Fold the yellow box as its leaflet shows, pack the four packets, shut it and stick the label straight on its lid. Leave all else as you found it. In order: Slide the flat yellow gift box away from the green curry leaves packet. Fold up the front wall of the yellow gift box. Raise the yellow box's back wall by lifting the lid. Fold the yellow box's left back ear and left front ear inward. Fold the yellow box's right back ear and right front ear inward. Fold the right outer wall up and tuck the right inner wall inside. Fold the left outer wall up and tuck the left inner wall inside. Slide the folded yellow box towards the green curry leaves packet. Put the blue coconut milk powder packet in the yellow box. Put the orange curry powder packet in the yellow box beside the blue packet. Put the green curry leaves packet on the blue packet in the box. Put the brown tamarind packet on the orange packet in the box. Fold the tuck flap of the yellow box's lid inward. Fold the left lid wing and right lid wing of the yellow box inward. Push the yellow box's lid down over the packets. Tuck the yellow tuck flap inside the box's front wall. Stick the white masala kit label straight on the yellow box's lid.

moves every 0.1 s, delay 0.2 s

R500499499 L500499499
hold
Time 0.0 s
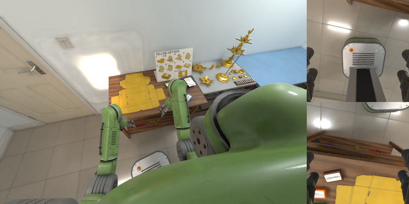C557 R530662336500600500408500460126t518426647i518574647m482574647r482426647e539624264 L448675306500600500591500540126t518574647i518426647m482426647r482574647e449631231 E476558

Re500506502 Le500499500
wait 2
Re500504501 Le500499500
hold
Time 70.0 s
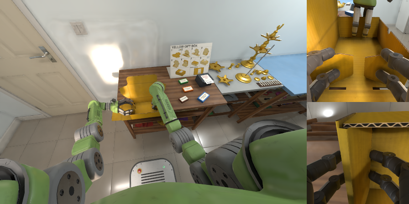C555 R512674362511598514401513489044t518470647i518530646m482529647r482473647e534625283 L456667357597522511511501401068t519541647i518458646m482464646r482537646e425619288 E492555

R500491500r500499500
R500487500i500499500
R500490500i500497500
hold
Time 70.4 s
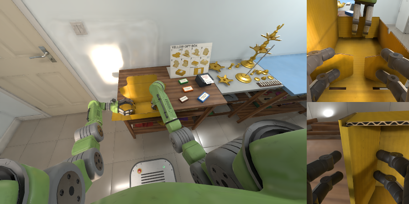C555 R512670362511598515401512489051t518468647i518535646m482533647r482468647e533624283 L456667357597522511511501401068t519541647i518458646m482463646r482537646e425620288 E492555

Ri500497500
Ri500497500
Ri500496500
hold
R501501501
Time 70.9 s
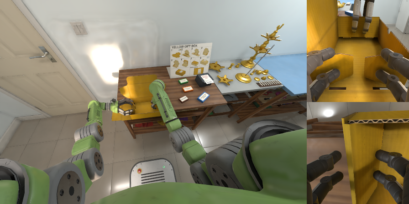C555 R512670362511598514401512489050t518468647i518534647m482532647r482468647e533624283 L456667357597522511511501401068t519541647i518458646m482463646r482537646e425620288 E492555

Ri500496500
hold
hold
hold
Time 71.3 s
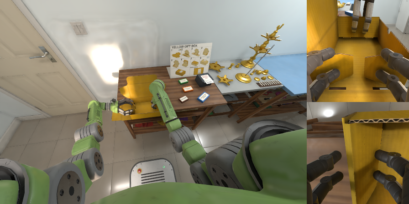C555 R512670362511598514401512489048t518468647i518532647m482532647r482468647e533624283 L456667357597522511512501401068t519541647i518458646m482463646r482537646e425620288 E492555

R500498501507499503500t500501500i500498500m500499500r500501500
R499496502515498506500t500507499i500490498m500490498r500509499
R500496502518498507500
R499495502518498507500t500507499i500490498m500491498r500509498
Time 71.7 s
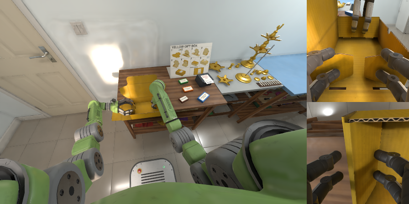C555 R512669362508597521401510489047t518469647i518532647m482532647r482468647e536627278 L456667357597522511511501401067t519541647i518458646m482464646r482538646e425620287 E492555

R500495502518498507500t500498501i500501501m500503501r500498501
R499495502519498507500
R500495502519499506500i500504501
R500495502519499505500t500499500r500498500
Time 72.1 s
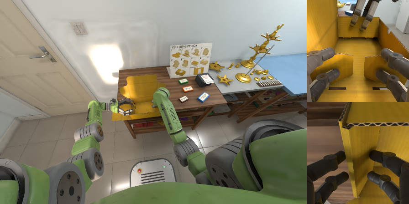C555 R511666364496587549401502488038t518473647i518527647m482526646r482474646e541633265 L456667357597522511511501401067t519541647i518458646m482463646r482537646e425619288 E492555

R500495501519499504500
R500495500519500503500
R500494501519500503500
R500495501518500503500i500499500
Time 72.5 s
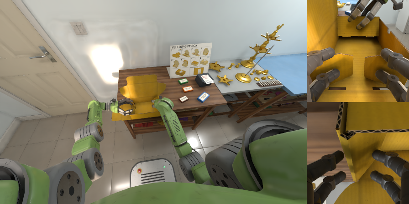C554 R511663365491570571401500487042t518472647i518530647m482528647r482472647e546637252 L456667357597522511511501401067t519541647i518457646m482463646r482537646e425619288 E492555

R500497500512500502500
hold
Ri500499500
hold
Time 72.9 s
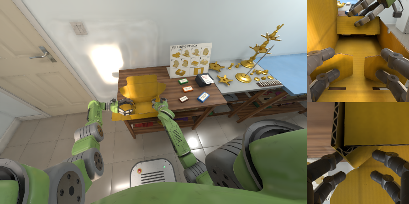C554 R510661366489556582401500487041t518472647i518529647m482528647r482472647e549638245 L456667357597522512512501401067t519541647i518457646m482463646r482537646e425620288 E492555

Rt500503500m500497500r500503500
R501501501t500506500m500495500r500505500
hold
R501501501t500506500m500495500r500505500
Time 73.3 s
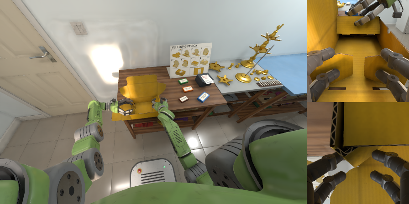C554 R511661366489556582401500487038t518475647i518529647m482526647r482474647e549638245 L456667357597522512512501401067t519541647i518457646m482463646r482537646e425620288 E492555

R502501501t500506500m500495500r500505500
Rt500506500m500495500r500505500
R502501501t500506500m500495500r500505500
Rt500501499m500495500r500505500
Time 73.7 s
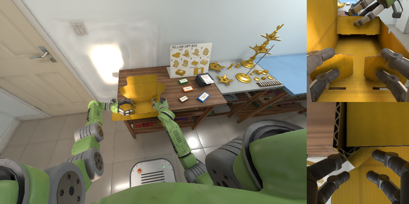C554 R511661366489556582401500487031t518483647i518530647m482519647r482481647e549638245 L456667357597522512512501401067t519541647i518457646m482463646r482537646e425620288 E492555

Rm500495500r500505500
Rm500495500r500505500
R500501500m500495500r500505500
Rt500499500m500495500r500505500
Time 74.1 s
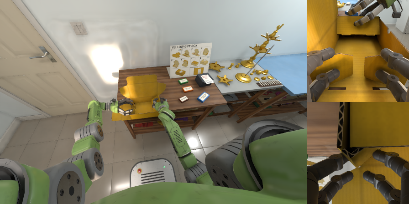C554 R511662366489556582401500487031t518483646i518530647m482513647r482487647e549638245 L456667357597522512512501401067t519541647i518457646m482463646r482537646e425620288 E492555

Rm500495500r500505500
Rm500495500r500505500
Rm500495500r500505500
Rt500502500i500495499m500497499r500503499
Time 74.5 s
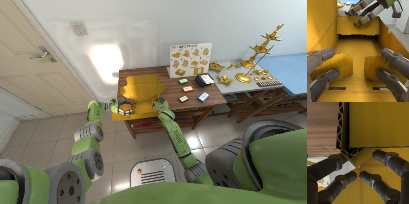C554 R511662366489556582401500487032t518482646i518530647m482508647r482492647e549638245 L456667357597522512512501401067t519541647i518457646m482463646r482537646e425620288 E492555

Rt500505498i500490497m500493496r500507496
Rt500508497i500485496m500489494r500511494
Rt500508497i500486496m500489494r500511494
Ri500492498m500490495r500510495
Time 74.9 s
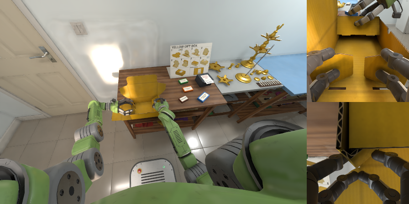C554 R511662366489556582401500487022t518485645i518523645m482506646r482494646e549638245 L456667357597522512512501401067t519541647i518457646m482463646r482537646e425620288 E492555

Rt500503499i500499500m500494498r500506498
Rt500502500i500501501m500496499r500504499
hold
Rt500503499i500499500m500494498r500506498
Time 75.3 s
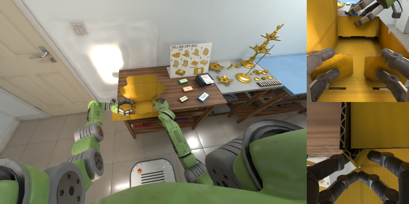C554 R511662366489556582401500487021t518486646i518523646m482506646r482494646e549638245 L456667357597522512512501401068t519541647i518457646m482463646r482537646e425620288 E492555

R500502501t500504499
R500505501
R500507500i500498500m500493497r500507497
R499509500t500505498i500497499m500492496r500508496
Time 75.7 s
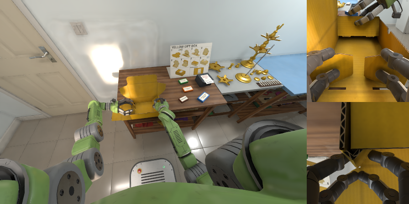C554 R511662366489556582401500487021t518486646i518523646m482506646r482494646e549638245 L456667357597522512512501401068t519541647i518457646m482463646r482537646e425620288 E492555

R499510501t500506498i500495499m500490496r500510496
R500510501t500507497i500494499m500489495r500511495
R500511500t500506498i500491498m500488495r500512495
Rt500506498i500491498m500487494r500514494
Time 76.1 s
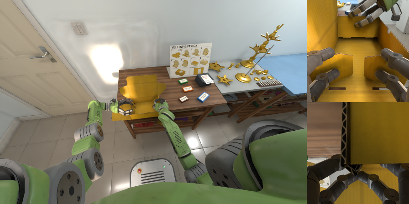C554 R511664367489555583401500487017t518488645i518521645m482505646r482494646e549639245 L456667357597522512512501401068t519541647i518457646m482463646r482537646e425620288 E492555

hold
Ri500493498
hold
hold
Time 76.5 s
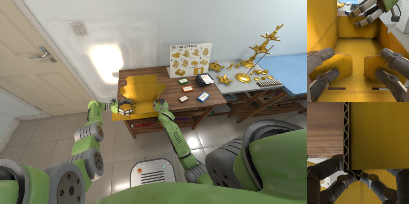C554 R511664367489555583401500487014t518488645i518518645m482505646r482494646e549639245 L456667357597522512512501401068t519541647i518457646m482463646r482537646e425620288 E492555

Rt500508497i500490497m500484492r500517492
Rt500515493i500480492m500475485r500526485
Rt500519490i500475488m500469480r500532480
R499510500m500469479r500532479
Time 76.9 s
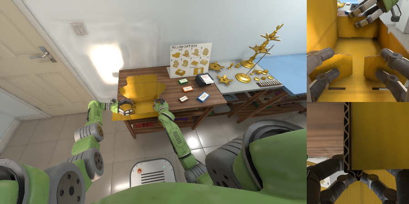C554 R511664367489555583401500487006t518490645i518512643m482505646r482495646e549639245 L456667357597522512512501401068t519541647i518457646m482463646r482537646e425620288 E492555

R499513500
R499516500498499500500
R499517500
hold
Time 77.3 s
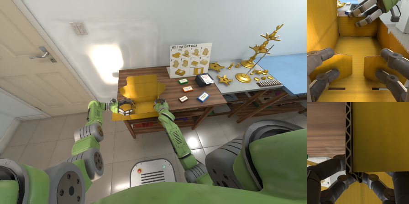C554 R511664367489553584401500487004t518490644i518510643m482505646r482495646e549639245 L456667358597522512512501401068t519540647i518456646m482462646r482536646e425620289 E492555

hold
Rt501512494i500489495m500475485r500524486
R498516500t501508497i500495498m500480490r500519490
R498512500t501505498i500499499m500484492r500515493
R499508500t500504498i500502500m500488494r500512494
R499509500t500502499i500503501m500490495r500510496
R499512500t500502499i500504501m500491496r500509496
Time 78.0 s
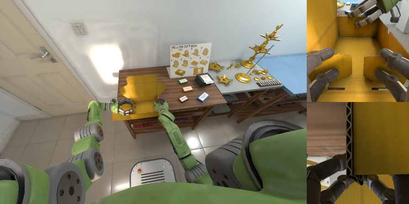C554 R511664367489554584401500487007t518489645i518512643m482505646r482495646e549639245 L456667357597522512512501401068t519540647i518456646m482463646r482536646e425620288 E492555

R499514500t500501500i500504501m500493497r500508497
R499516500m500494497r500507497
R499516500t500501500i500503501
Rm500495498r500507498
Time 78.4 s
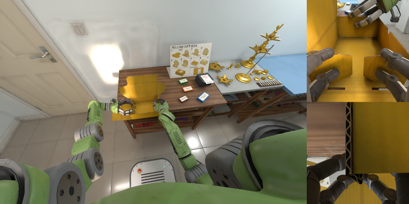C554 R511665367489554584401500487013t518488645i518517644m482505646r482494646e549639245 L456667357597522512512501401067t519540647i518457646m482463646r482536646e425620289 E492555

Rt500501500r500507498
hold
Ri500501500r500506498
hold
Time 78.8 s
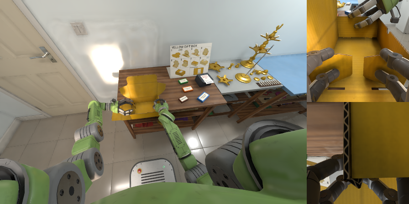C554 R511665367489553584401500487017t518487646i518519645m482505646r482493646e549639245 L456667358597522512512501401067t519540647i518457646m482463646r482536646e425620289 E492555

Rm500496498
R500515500
Ri500499500m500494498r500508498
R500512500t500509496i500489497m500485493r500517493
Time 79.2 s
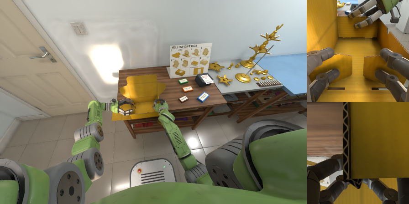C554 R511665367489553584401500487017t518487646i518520645m482505646r482493646e549639245 L456667357597522512512501401067t519540647i518457646m482463646r482536646e425620289 E492555

R500508500t500517492i500478491m500474485r500527485
R500505500t500520489i500473487m500469479r500533479
R499501500i500480490m500468479
R499500500i500483491m500469479
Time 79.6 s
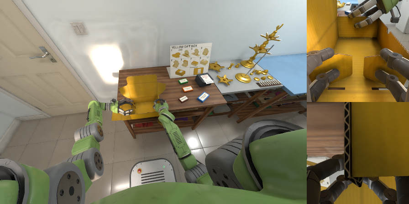C554 R511664366489554583401500487005t518490645i518510642m482505646r482494646e549639245 L456667357597522512512501401067t519540647i518457646m482463646r482537646e425620288 E492555

hold
hold
hold
hold
hold
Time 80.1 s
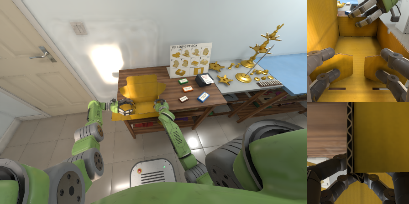C554 R512664366489555583401500487004t518490645i518510642m482505646r482494646e549639244 L456667357597522511511501401067t519541647i518458646m482464646r482537646e425620288 E492555

hold
R498500500499500496500
R497501499500500493500
R496501499500500491500
R496501500500500491500
R496501500500500491500
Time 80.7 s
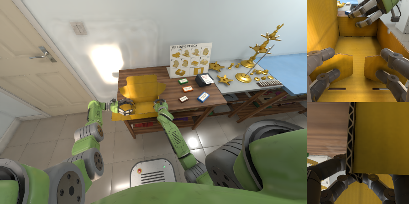C555 R511664366495555583401511487004t518491644i518511642m482505646r482494646e548639245 L456667357597522511511501401067t519541647i518457646m482464646r482537646e425620288 E492555

R496501499500499490500
R496501499500499490500
R496502500501499491500
R496503500500499494500
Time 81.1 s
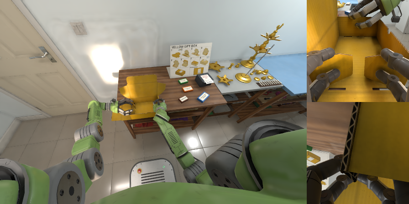C555 R511665366502554584403522488004t518492644i518511642m482503645r482492647e548639247 L456667357597522511511501401067t519541647i518457646m482464646r482538646e425620288 E492555

R497505500
R497507500t500516491m500473481
R497509500
R497511500
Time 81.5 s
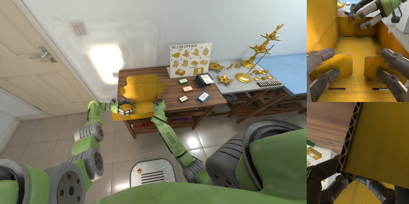C554 R511665366505553585404527489004t518492644i518511642m482502645r482491647e548639248 L456667357597522512512501401068t519541647i518457646m482463646r482537646e425620288 E492555

R498513500
hold
R498513500
hold
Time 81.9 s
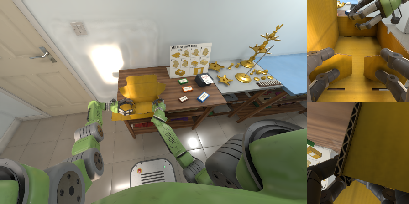C554 R510665367505552585404527489004t519491644i518511642m482501645r482490647e548639249 L456667357597522512512501401068t519540647i518457646m482463646r482536646e425620289 E492555

hold
Rt500513493i500487494m500477485r500531482
Rt500510495i500491496m500481488r500527485
Rt500508496i500494498m500484490r500525487
Rt500507497i500496499m500486492r500523489
Rt500506497i500498500m500488493r500522490
Rt500506498i500499500m500489494r500521491
Rt500505498i500499500m500490495r500520491
Rr500519491
Rt500505498i500500501m500491495r500519492
R499511500497499501500
R499508500497500502500t500504498r500519492
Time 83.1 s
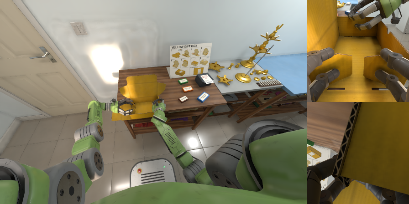C554 R510665367504552585405527488007t519489645i518512643m482501645r482490648e548639249 L456667357597522512512501401068t519540647i518457646m482463646r482536646e425620288 E492555

R499506500497500503500
R499504500497499503500i500499499m500492495r500518492
R500503500498499503500
R499501500498500503500
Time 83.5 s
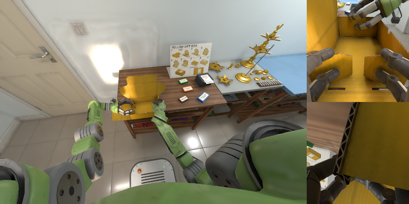C554 R511665366502553584404523487008t519489645i518513644m482501645r482490647e548639248 L456667357597522511512501401067t519541647i518457646m482463646r482537646e425620288 E492555

R499501500
R499501500499500501500r500516493
Rm500490495
hold
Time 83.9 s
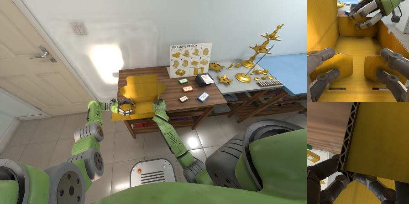C554 R511665366501554584403521487009t519489645i518514644m482502645r482491647e548639247 L456667357597522511511501401067t519541647i518457646m482464646r482537646e425620288 E492555

Rt500507497i500494498m500487493r500519491
R499503500t500514493i500484493m500478486r500529484
R499504500t500518491i500479489m500472481r500534479
Ri500482490m500471480r500535478
Ri500483491
hold
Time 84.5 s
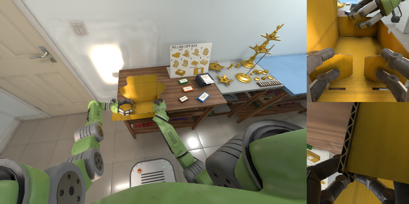C554 R511665366501554584403521488004t519491645i518510642m482502645r482491647e548639247 L456667357597522511512501401067t519541647i518457646m482464646r482537646e425620288 E492555

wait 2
R499501500499498500500t499512494i500490496m500478487r500529484
R498498500499496500500t499508496i500496498m500483490r500524488
R498496500499495501500t500505497i500499499m500486492r500520490
R498494500500494501500t500504499i500500499m500490495r500518492
R498495500500491500500t500502499i500501500m500492496r500515493
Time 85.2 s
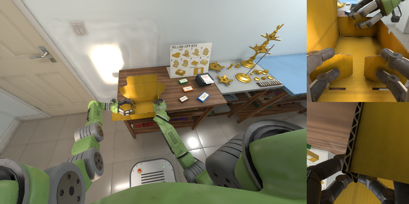C554 R511664366498554584404521484006t518491644i518512643m482502645r482491647e548639246 L456667357597522511511501401068t519541647i518457646m482464646r482537646e425619288 E492555

R498497500500489500500t500501500i500501501m500493497r500514494
R498499500500492501500t500500499i500501500m500495497r500513494
R498501500i500501500m500496498r500513494
R498503500500498500500t499503499m500496499r500511496
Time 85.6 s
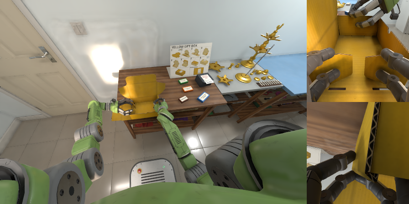C554 R510663366488555583406521472011t519489645i518516644m482501644r482492647e549638244 L456667357597522511512501401067t519541647i518458646m482464646r482537646e425619288 E492555

R499504501m500494499
R499503501500500500500i500499500m500494498
Rt500504499
hold
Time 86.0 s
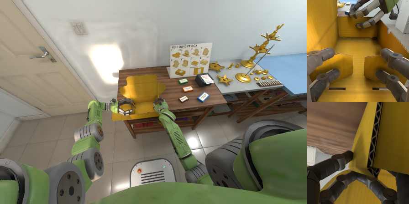C554 R510664366486554583407521470014t518488645i518517644m482504646r482492648e549638244 L456667357597522511512501401067t519541647i518457646m482463646r482537646e425620288 E492555

Ri500499500
Rt500506498i500496500m500490496r500514494
R500504501t500513494i500486495m500480489r500524487
Rt500521489i500476488m500470480r500534478
R499504501t500522489i500475488m500468479r500535477
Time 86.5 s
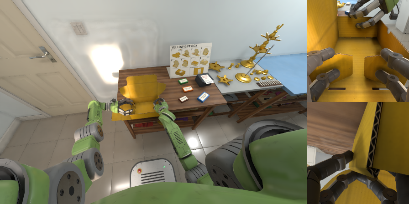C554 R510664366486554583407521471011t519489645i518515645m482504646r482493648e549638244 L456667357597522512512501401067t519541647i518457646m482463646r482537646e425620288 E492555

Rt500521489i500481491m500468479r500535477
Rt500521489
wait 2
R499506500
R499509500
R499512500
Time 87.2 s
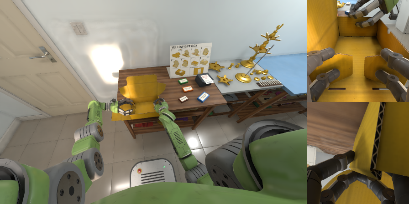C554 R510664366486554583407521471004t519490645i518511643m482504646r482494647e549638244 L456667357597522512512501401067t519541647i518457646m482463646r482537646e425620288 E492555

R499514500
R499516500t500520490i500480489
R500518500
R500519500
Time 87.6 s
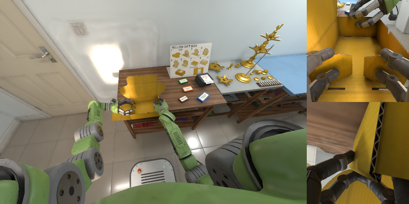C554 R510664367486552584407522471004t519490645i518510643m482504646r482494647e549639244 L456667357597522512512501401067t519540647i518457646m482463646r482536646e425620289 E492555

hold
hold
Rt500516492i500485493m500472483r500530481
Rt500514494i500489495m500476486r500527485
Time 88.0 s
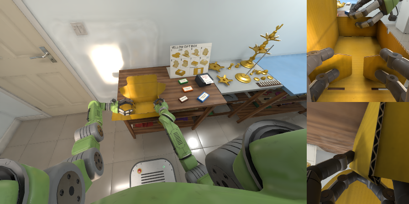C554 R510664367486552584407522471004t519490645i518510642m482504646r482494647e549639244 L456667358597522512512501401067t519540647i518456646m482462646r482536646e425620289 E492555

Rt500512495i500492497m500478488r500524487
Rt500511495i500493497m500480489r500523488
Rt500510496i500495498m500481490r500521489
Ri500496498m500482491r500520490
Rt500510496m500483491
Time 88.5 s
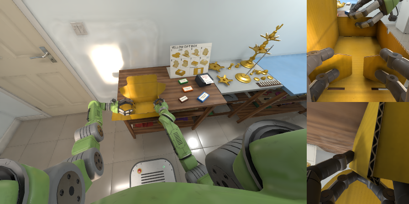C554 R510664367486552584407522471005t519489645i518510643m482504646r482494647e549639244 L456667358597522512512501401067t519540647i518456646m482462646r482536646e425620289 E492555

Ri500497499m500483492r500519491
Rt500508497i500498500m500485493r500517492
Rt500507498i500500501m500487494r500515493
Rt500506498i500502501m500488495r500514494
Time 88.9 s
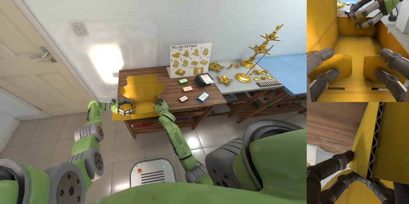C554 R510664367486551585407522471006t519489645i518511643m482504646r482494647e549639244 L456667358597522512512501401067t519540647i518456646m482462646r482536646e425620289 E492555

Rt500505498i500502500m500489495r500512494
Ri500502500m500490496r500512495
Rt499505498i500502500m500491496r500511495
Rt499504499r500511496
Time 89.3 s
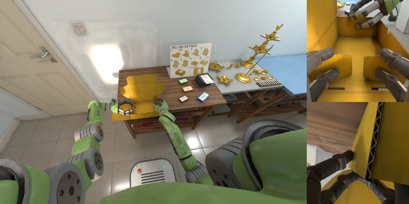C554 R510664367486551585407522471010t519488646i518513644m482504647r482494647e549639244 L456667358597522512512501401067t519540647i518456646m482462646r482536646e425620289 E492555

hold
Rm500491496r500510496
Ri500500501
Rm500492497
